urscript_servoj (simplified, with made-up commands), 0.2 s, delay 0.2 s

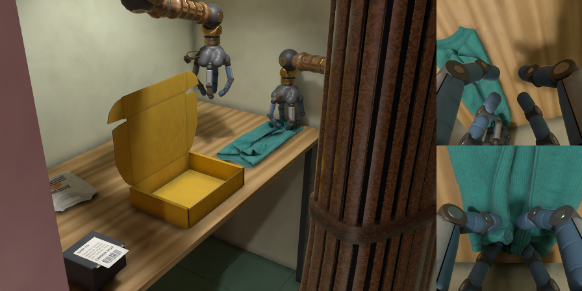R joints 36 23 -53 72 19 -86 30, 664 -245 20, -1 0 -100, 96 -29 -1, 36, tips 0 -28 175, 28 0 175, 0 27 175, -28 0 175. L joints 30 73 -107 88 73 -74 -63, 685 86 218, 0 0 -100, 60 80 0, 44, tips 0 32 179, 32 0 179, 0 -32 179, -31 0 179. Torso joints 594. Base. Camera -875 864 829, 80 -41 -43, -46 -89 -1
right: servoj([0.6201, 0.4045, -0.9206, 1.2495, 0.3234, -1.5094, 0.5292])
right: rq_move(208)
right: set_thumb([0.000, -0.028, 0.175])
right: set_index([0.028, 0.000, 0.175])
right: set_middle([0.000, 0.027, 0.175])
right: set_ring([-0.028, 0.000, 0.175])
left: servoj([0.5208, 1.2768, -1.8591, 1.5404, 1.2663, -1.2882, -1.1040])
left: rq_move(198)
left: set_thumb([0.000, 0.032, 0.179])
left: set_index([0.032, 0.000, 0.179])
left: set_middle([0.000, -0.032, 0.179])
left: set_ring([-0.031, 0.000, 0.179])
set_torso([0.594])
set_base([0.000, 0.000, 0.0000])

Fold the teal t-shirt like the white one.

right: servoj([0.6222, 0.3998, -0.9222, 1.2476, 0.3160, -1.4989, 0.5287])
right: rq_move(239)
right: set_thumb([0.000, -0.020, 0.173])
right: set_index([0.016, 0.000, 0.171])
right: set_middle([0.000, 0.016, 0.171])
right: set_ring([-0.017, 0.000, 0.171])
left: servoj([0.5211, 1.2772, -1.8590, 1.5414, 1.2664, -1.2885, -1.1035])
left: rq_move(197)
left: set_thumb([0.000, 0.032, 0.180])
left: set_ring([-0.032, 0.000, 0.179])
